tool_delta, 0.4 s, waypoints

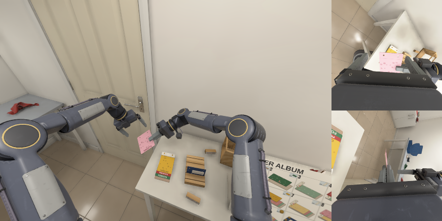R -79 559 466, -82 50 -28, -46 -86 -21, 1. L -169 532 512, 41 91 11, 87 -42 24, 108. Base. Camera 774, 0 61 79, 100 0 0

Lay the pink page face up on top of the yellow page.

R488509519491493509499 L500500500500500500500 B500500500
